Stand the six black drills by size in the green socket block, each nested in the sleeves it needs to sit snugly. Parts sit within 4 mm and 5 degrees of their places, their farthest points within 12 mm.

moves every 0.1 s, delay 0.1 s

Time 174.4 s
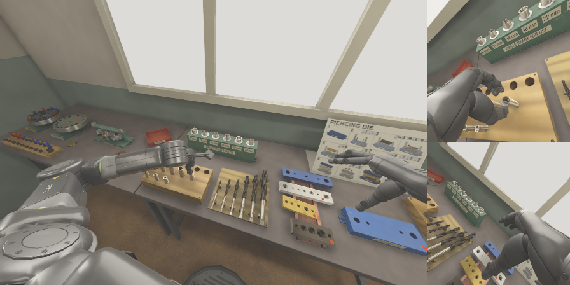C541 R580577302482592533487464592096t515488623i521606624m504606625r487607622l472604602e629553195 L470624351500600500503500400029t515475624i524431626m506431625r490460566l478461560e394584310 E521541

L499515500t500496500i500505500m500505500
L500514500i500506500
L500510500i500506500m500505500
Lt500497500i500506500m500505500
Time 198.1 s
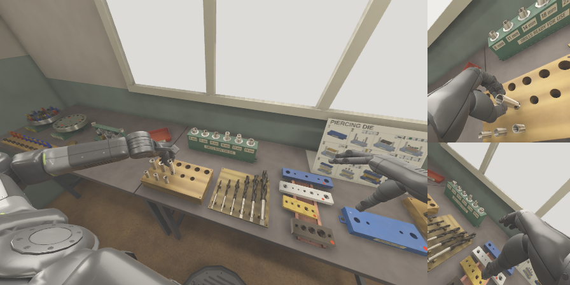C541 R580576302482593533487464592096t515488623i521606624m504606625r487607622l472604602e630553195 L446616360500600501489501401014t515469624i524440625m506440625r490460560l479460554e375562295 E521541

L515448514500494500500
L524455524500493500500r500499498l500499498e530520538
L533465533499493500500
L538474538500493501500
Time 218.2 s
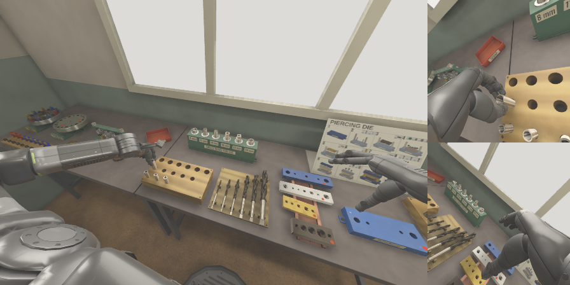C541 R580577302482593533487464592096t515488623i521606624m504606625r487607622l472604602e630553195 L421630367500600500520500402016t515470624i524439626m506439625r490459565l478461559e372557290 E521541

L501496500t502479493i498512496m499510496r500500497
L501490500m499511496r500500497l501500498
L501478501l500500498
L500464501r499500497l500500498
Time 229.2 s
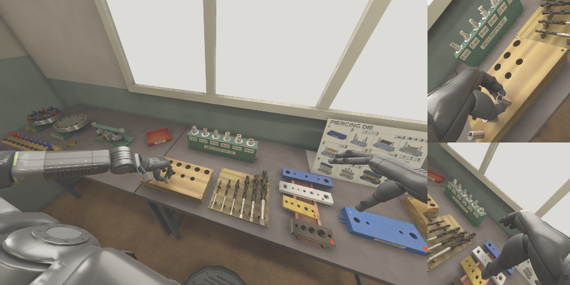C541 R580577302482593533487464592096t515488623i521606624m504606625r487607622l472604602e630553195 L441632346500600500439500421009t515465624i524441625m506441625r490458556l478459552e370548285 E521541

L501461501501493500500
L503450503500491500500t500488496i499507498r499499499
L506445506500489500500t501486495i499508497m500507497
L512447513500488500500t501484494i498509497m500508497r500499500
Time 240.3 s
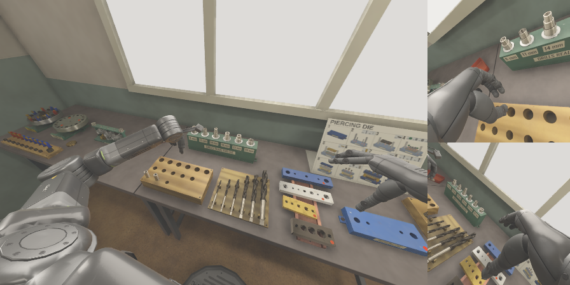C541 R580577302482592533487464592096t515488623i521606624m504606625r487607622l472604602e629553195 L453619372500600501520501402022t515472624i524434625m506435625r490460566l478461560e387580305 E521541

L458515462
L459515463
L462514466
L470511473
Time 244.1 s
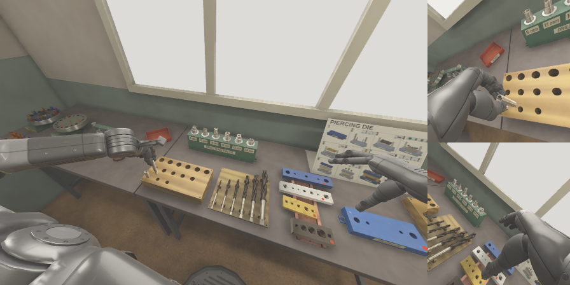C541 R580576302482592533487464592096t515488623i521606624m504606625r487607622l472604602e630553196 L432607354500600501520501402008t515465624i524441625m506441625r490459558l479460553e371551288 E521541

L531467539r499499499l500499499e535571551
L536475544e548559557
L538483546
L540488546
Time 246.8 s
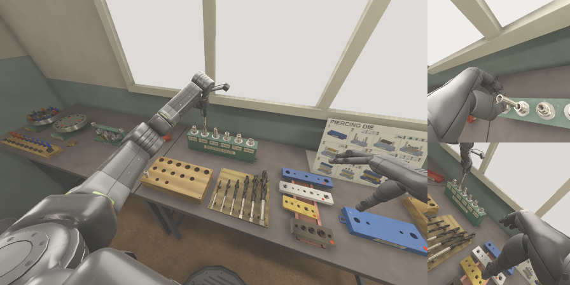C541 R580577302482593533487464592096t515488623i521606624m504606625r487607622l472604602e629553195 L483594418499600502521502402008t515465624i524441625m506441625r490458557l478459551e441571334 E521541

hold
L499502498
L499505497
L498508498
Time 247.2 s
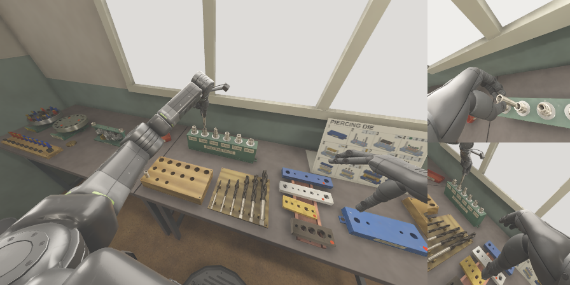C541 R580577302482593533487464592096t515488623i521606624m504606625r487607622l472604602e629553195 L483595417499600502521502402008t515465624i524441625m506441625r490458557l478459551e440572334 E521541

L499507499e497502499
L499505499e498500500
hold
hold
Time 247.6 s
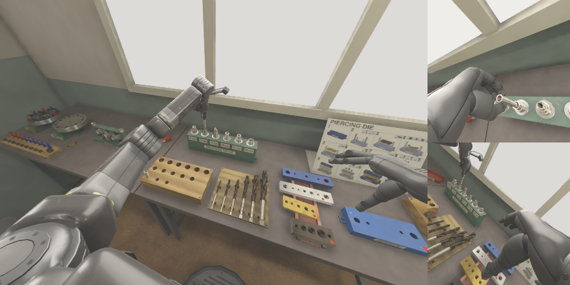C541 R580577302482593533487464592096t515488623i521606624m504606625r487607622l472604602e629553195 L483598417500600502521502402008t515465624i524441625m506441625r490458557l478459551e439572334 E521541

hold
L499504499t501483494i497512496m500508496r500499499l500499499
L499509499t501482494m500509496
L498518499
L498526500t502481493
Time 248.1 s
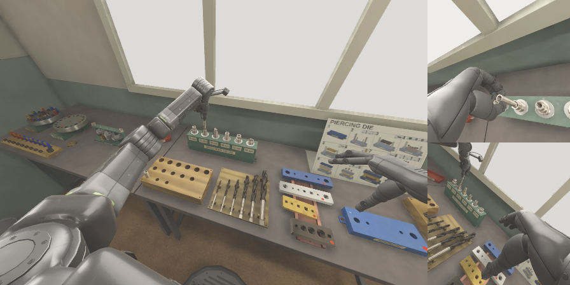C541 R580577302482593533487464592096t515488623i521606624m504606625r487607622l472604602e629553195 L483600417500600502521502402008t514465624i523442625m506442624r490457556l478458551e439574333 E521541

L499531500
L499531499
L499526499
L499520499
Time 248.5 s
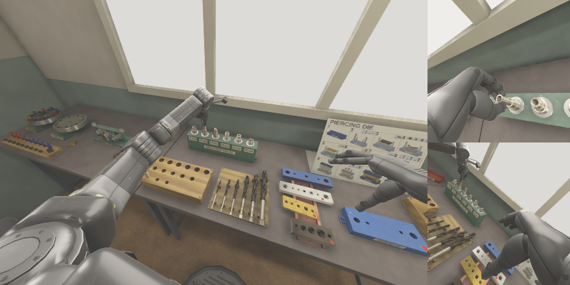C541 R580577302482593533487464592096t515488623i521606624m504606625r487607622l472604602e629553195 L483610417499600502521502402008t514465624i523442625m506442624r490457556l478458551e439579332 E521541

L499515499
L499511499
L499507499
hold
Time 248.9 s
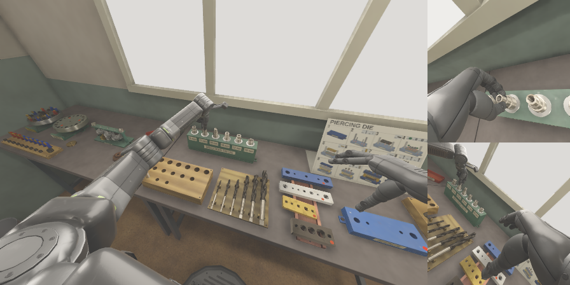C541 R580577302482592533487464592096t515488623i521606624m504606625r487607622l472604602e629553195 L483615418500600502521502402008t514465624i523442625m506442624r490457556l478458551e439581331 E521541

hold
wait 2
L499502499t502491497i499506498m500504498
L498499499t501500500i500501500m500500501
Lt500501500i500499500m500499500
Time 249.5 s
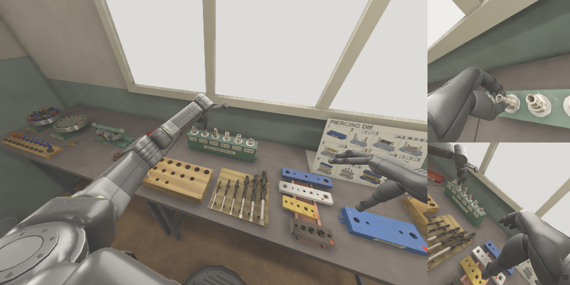C541 R580577302482592533487464592096t515488623i521606624m504606625r487607622l472604602e629553195 L483615417500600502521502402008t514465624i523442625m506442624r490457556l478458551e439581331 E521541

L499498500t500501500i500498500m500498500
L499494499500502500500t500501500i500498500m500498500
L499487499500505500500t500502500i500497500m500497500
L495480496500508500500t500504500i500495499m500495500r500501504l500501503
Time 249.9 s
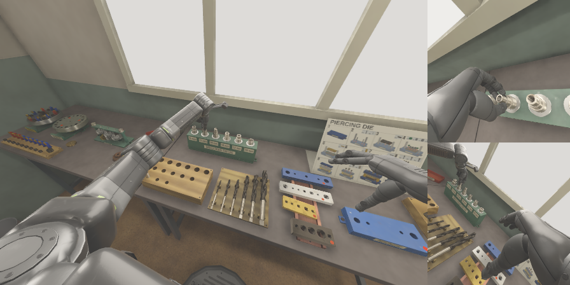C541 R580577302482593533487464592096t515488623i521606624m504606625r487607622l472604602e629553195 L483613417499600502519502402013t514467624i524439626m506439625r490457556l478458551e438580331 E521541

L491478491500511500500m500495500
L483484484500515500500t501503500i500497500m500497501r500502507l501502506e466499495
L476492479500518500500l501501503
L472498476499519500500r500500504l500500503
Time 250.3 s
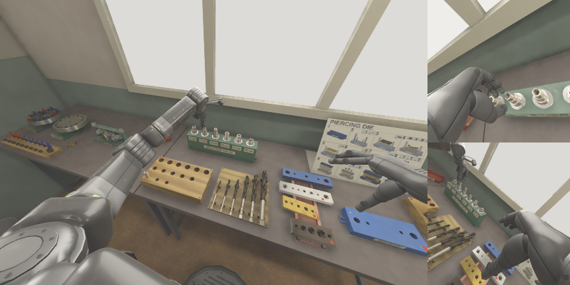C541 R580577302481592533487464592096t515488623i521606624m504606625r487607622l472604602e629553195 L479606413499600502502502400022t515471624i524434625m506434625r490459561l478460555e426580329 E521541

L473501475499520500500r500500502l500500502
L475503476500520500500r500500502
L476504477500520499500
L477505478499520499500r500500502l501500501
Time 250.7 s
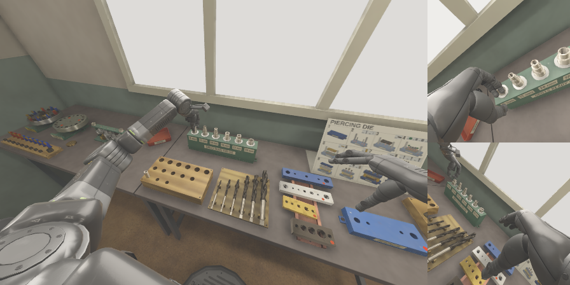C541 R580577302482593533487464592096t515488623i521606624m504606625r487607622l472604602e629553195 L469607404499600502475502403022t515471624i524434625m506434626r490459565l478460558e410582322 E521541

L478506480499520500500r500501501
L479507480499520500500
L479508481500520500500l500501501
L479507481500520500500
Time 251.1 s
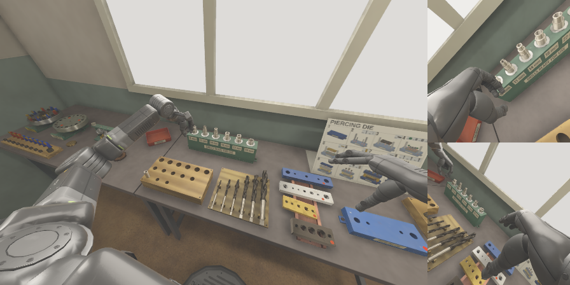C541 R580577302482593533487464592096t515488623i521606624m504606625r487607622l472604602e629553195 L460610396500600501449501414022t515471624i524434625m506434626r490460566l479460559e398581315 E521541

L480507481500520500500
L481507481499520500500
L480507481499520500500
L480507481499520500500
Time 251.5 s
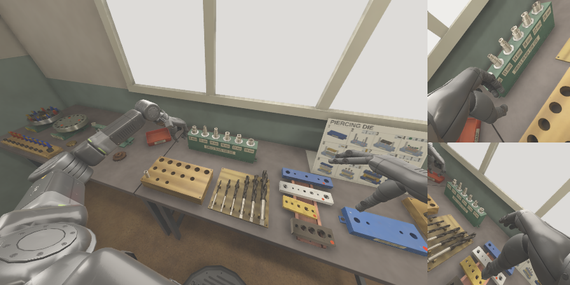C541 R580577302482593533487464592096t515488623i521606624m504606625r487607622l472604602e630553195 L452613388500600501427501431022t515471624i524434625m506434626r490460566l478461559e390579309 E521541

L480507481500521500500
L480508481500521500500
L479508481500520500500
L480508481499520501500
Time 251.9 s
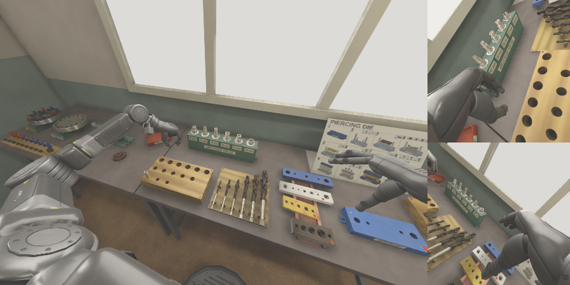C541 R580577302482593533487464592096t515488623i521606624m504606625r487607622l472604602e630553195 L444617381501600501411501455022t515471624i524434625m506434626r490460566l478461559e385577304 E521541

L479507480499520501500
L479508480500520500500
L478508479500520500500
L478508479499520500500
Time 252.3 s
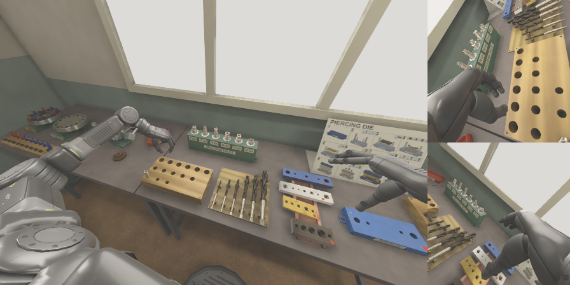C541 R580577302482593533487464592096t515488623i521606624m504606625r487607622l472604602e630553195 L436620373501600501402501481022t515471624i524434625m506434626r490460566l478461559e381575300 E521541

L477508478499520501500
L476509477500521501500
L475510475500520500500e491488492
L474510475500519500500
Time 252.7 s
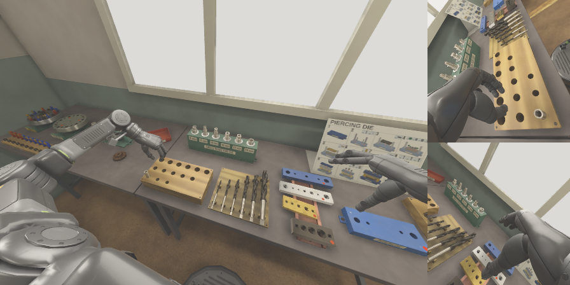C541 R580576302482593533487464592096t515488623i521606624m504606625r487607622l472604602e630553195 L426624364500600501400500509022t515471624i524434625m506434626r490460566l478461559e378572297 E521541

L474510476499517500500
L480508481499512501500
L487505487499508501500
L494501494500504500500
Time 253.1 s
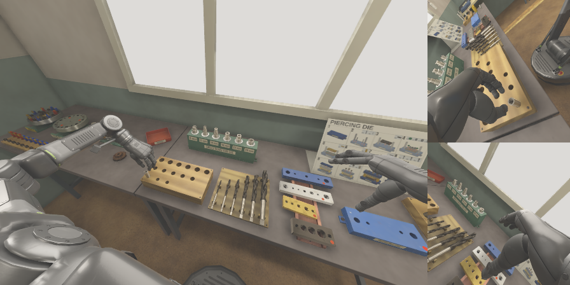C541 R580576302482593533487464592096t515488623i521606624m504606625r487607622l472604602e630553195 L417628355500600500404500529022t515471624i524434625m506434626r490460566l478461559e375568293 E521541

L499500498
hold
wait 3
L502499500
hold
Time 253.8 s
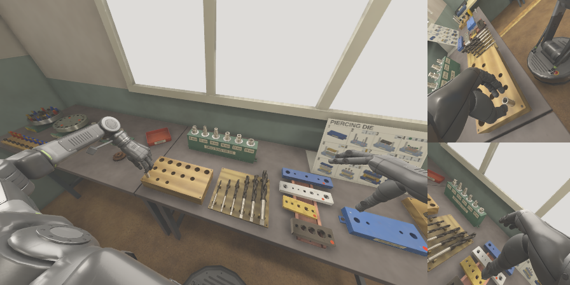C541 R580577302482593533487464592096t515488623i521606624m504606625r487607622l472604602e630553195 L416628354501600500405500531022t515471624i524434625m506434626r490460566l478461559e375568293 E521541

hold
L501500500
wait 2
L501505500
L501511500t500498501i500503500m500503500
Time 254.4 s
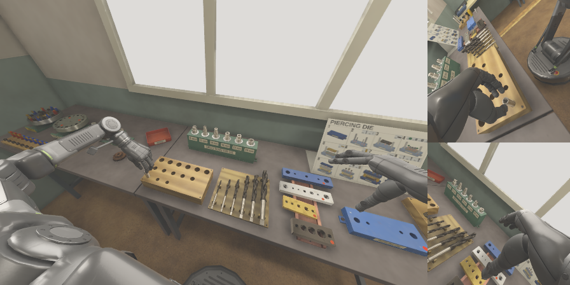C541 R580577302482593533487464592096t515488623i521606624m504606625r487607622l472604602e630553195 L416628354501600500405500531022t515471624i524434625m506434626r490460566l478461559e375568293 E521541

L501515499500500501500t500496501i500505500m500505500
L500514500t500496500i500505500m500505500
L500509500t500494500i500506500m500506500
Lt500494500i500506500m500506500
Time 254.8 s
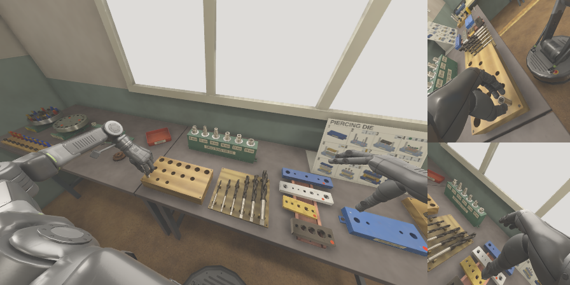C541 R580577302482593533487464592096t515488623i521606624m504606625r487607622l472604602e630553195 L416634354500600500405500531014t515468625i524439626m506439626r490460566l478461559e376570294 E521541

Lt500497500i500506500m500503500
Lt500495498i499502499m500502498
Lt501488496i499504498m500505497r500499498l501499498
Lt502481493i498507497m500508496r500500497
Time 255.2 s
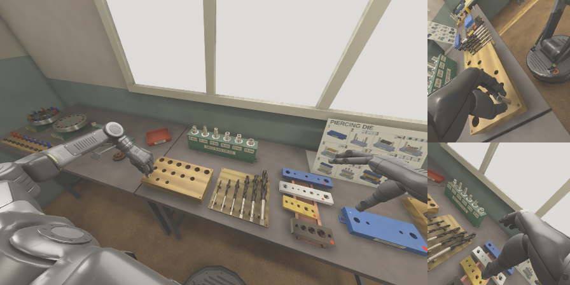C541 R580577302482593533487464592096t515488623i521606624m504606625r487607622l472604602e630553195 L416634354500600500405500531010t515467625i524442626m506441626r490460566l478461559e376570294 E521541

Lt502480493i498509497m500509496l501499497
L501496500i498510496m500510496r500500497
L501490500500498500500r500500497l500500498
L501478500500494500500l500500498
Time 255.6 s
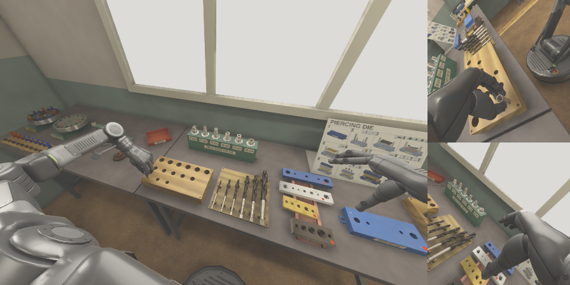C541 R580577302482593533487464592096t515488623i521606624m504606625r487607622l472604602e630553195 L416634354500600500405500531008t515465624i524441626m507442625r490460562l479460556e376570293 E521541

L500465500500490500500r500500497l500500498
L501455501500486500500
L503450502500482499500r500499497l500499498
L506452506500480499500
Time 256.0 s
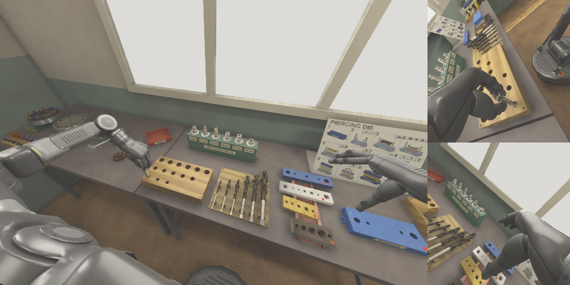C541 R580576302482593533487464592096t515488623i521606624m504606625r487607622l472604602e630553195 L416620355500600500401500516008t515465624i524442625m507442626r490460559l479460554e372556289 E521541

L510456513500480500500
L515462519500481500500r500499498l500499498
L518469524500480499500
L520475526500480499500
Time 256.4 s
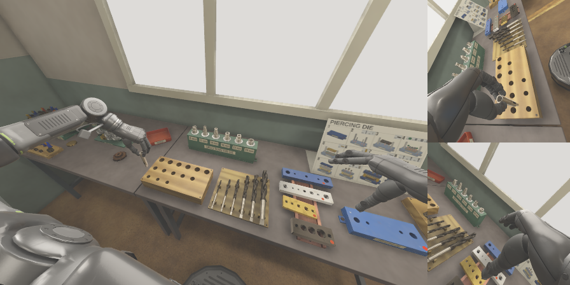C541 R580577302482593533487464592096t515488623i521606624m504606625r487607622l472604602e630553195 L421603360500600500401500489008t515465624i524442625m507442626r490459557l478459552e372554289 E521541

L522480528500480500500r500498499
L523483529500480500500
L523487530501480500500
L524489530501480500500
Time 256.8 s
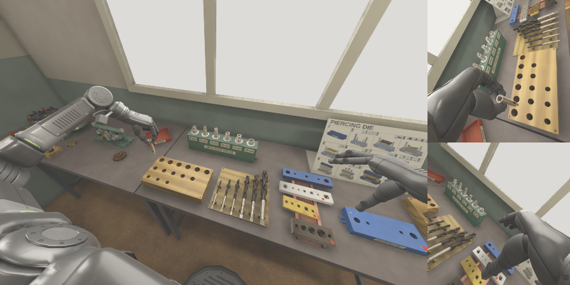C541 R580577302482593533487464592096t515488623i521606624m504606625r487607622l472604602e630553195 L429596371501600500408501462008t515465624i524442625m507442626r490457556l478458551e377567297 E521541

L524492531500480500500
L525493531500480500500
L525494532501480500500
L525496532501480500500
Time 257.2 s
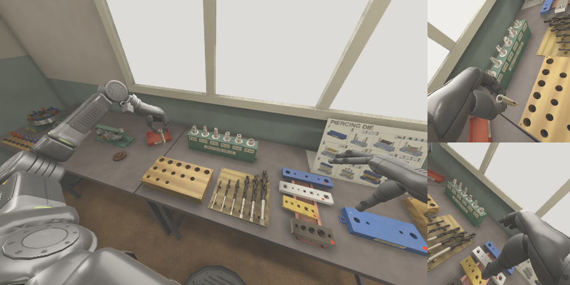C541 R580577302482593533487464592096t515488623i521606624m504606625r487607622l472604602e630553195 L438593384501600500421501438008t515465624i524442625m507442626r490457556l478458551e387573308 E521541

L525497533501480500500
L527499533500481500500
L528499535500481500500
L529500537501480500500
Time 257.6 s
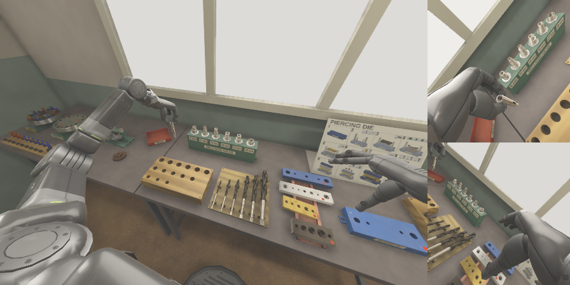C541 R580577302482593533487464592096t515488623i521606624m504606625r487607622l472604602e630553195 L448592397501600500441501419008t515465624i524442625m507442626r490457556l478458551e400575318 E521541

L531499540501480500500
L530500539501483500500
L527500534501486500500
L521501528501490500500
